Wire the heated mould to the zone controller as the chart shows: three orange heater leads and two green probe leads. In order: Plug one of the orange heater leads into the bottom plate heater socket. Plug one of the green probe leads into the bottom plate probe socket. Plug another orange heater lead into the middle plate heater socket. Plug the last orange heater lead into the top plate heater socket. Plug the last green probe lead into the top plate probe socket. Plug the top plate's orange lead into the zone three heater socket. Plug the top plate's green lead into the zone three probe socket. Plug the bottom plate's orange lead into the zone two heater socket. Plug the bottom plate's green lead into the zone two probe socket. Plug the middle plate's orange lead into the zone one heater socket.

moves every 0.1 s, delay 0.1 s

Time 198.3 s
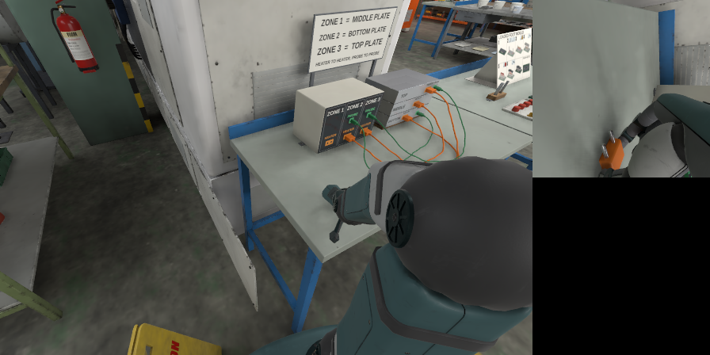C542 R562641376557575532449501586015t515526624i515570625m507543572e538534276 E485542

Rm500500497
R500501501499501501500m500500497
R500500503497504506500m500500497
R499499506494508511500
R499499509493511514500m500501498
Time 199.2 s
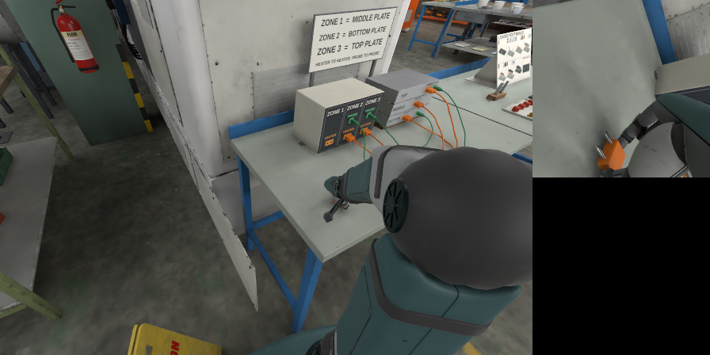C542 R561640379541591512468501595016t515526625i515568625m507544565e539535280 E485542

R499500511497527522500
R500500510499529522500t501507498i500496499m500500499
R500501509502531522500i500495499
R500501508505532523500
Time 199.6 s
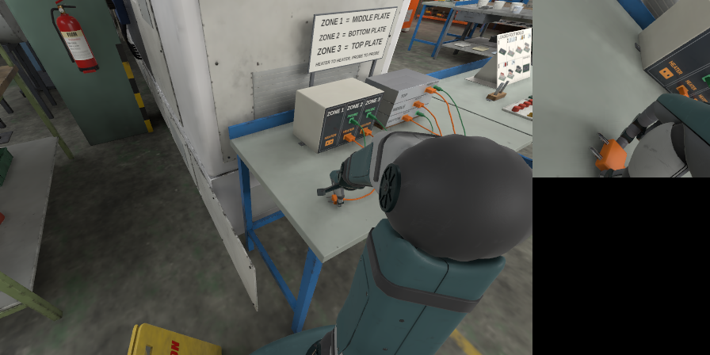C542 R559640383513599498504501600016t515525625i515568625m507544565e540536285 E485542

R500501507507533522500t502507499
R499501506509531521500
R499501505511529520500i501495499
R498502505513526519500t501506499i501496499m500500501
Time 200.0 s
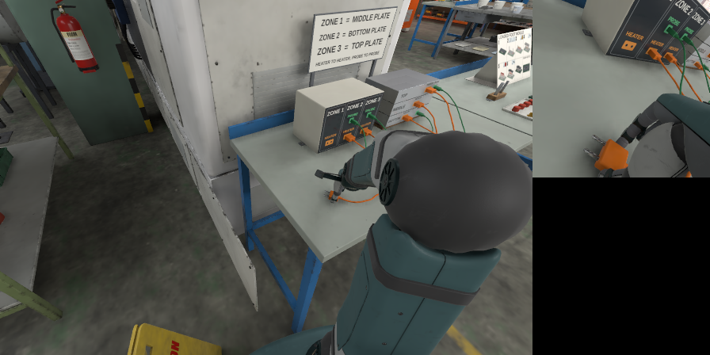C542 R558640386482598508547501588016t515526624i515569625m507544564e540536286 E485542

R497503505515523518500i501495499
R497503504516520516500t501507498i501494499
R497503504516517515500
R496504504516514514500m500500499
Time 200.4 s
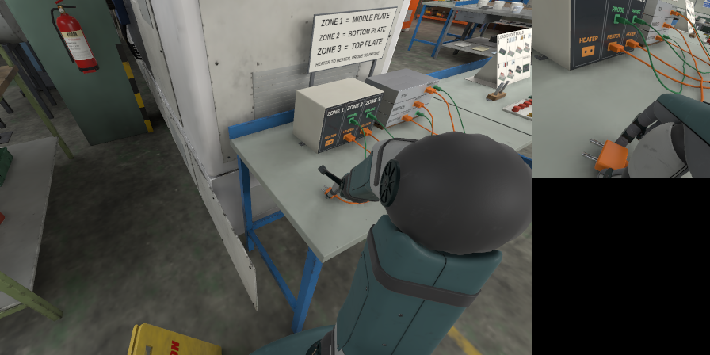C542 R556640389465587536574501568015t515526624i515569625m507544565e540536286 E485542

R496504505517511512500
R496504505516509511500
R496504505516508510500
R496504504515506509500
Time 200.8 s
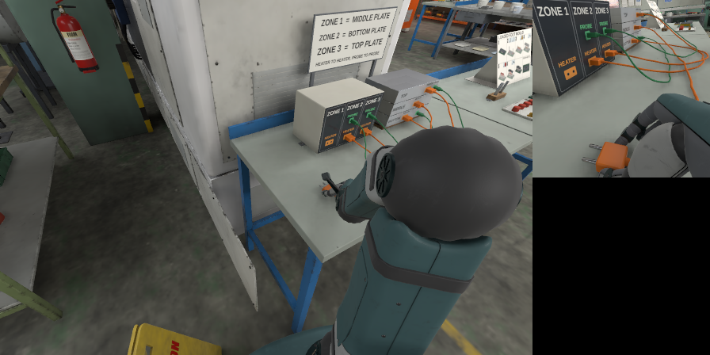C542 R555641392460568561584502554015t516526624i515569625m507544564e541537290 E485542

R496503504513504508500
R497502503508502505500
hold
Rt500505499
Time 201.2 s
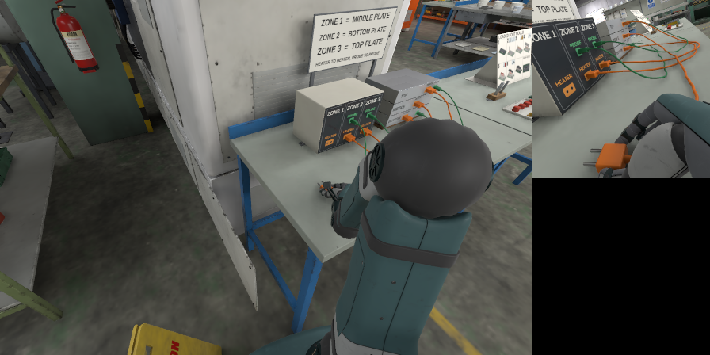C542 R553641394458552574587502549015t516527624i515569625m507544564e542539297 E485542

R500500500500500500500t500506499
Rt501508498i501491498m500500501
Rt502516496i502484496
R500500501t501513497i501486497m500500499
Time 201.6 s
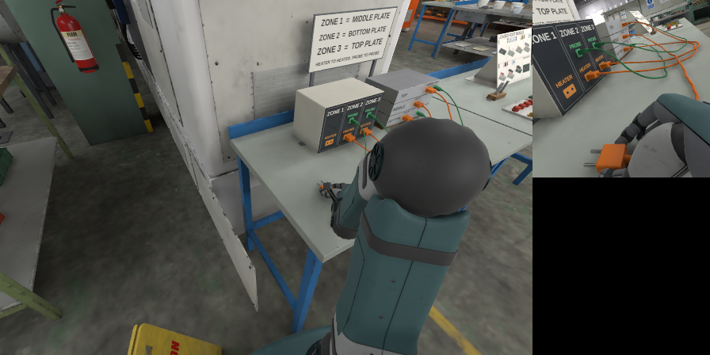C542 R553641394458551574587502548015t515526624i515569625m507544565e543539298 E485542

R501495503t501511498i501489498
R502490506
R504485509m500501499
R505483514
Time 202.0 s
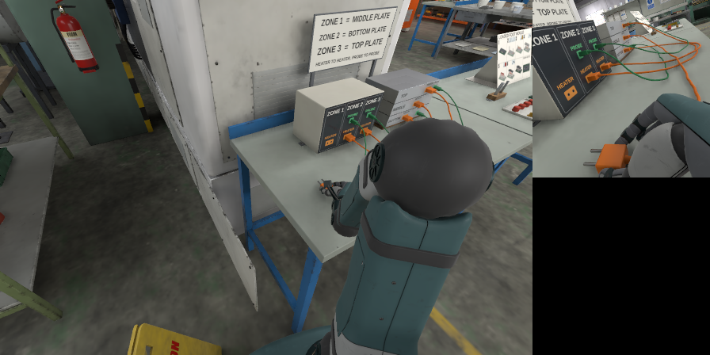C542 R554639395458552574587502548015t515527624i515569625m507544564e542539296 E485542

R510485527499501500500
R515488542497501499500
R520494553495501499500
R522498556495501499500t502513496i502486496
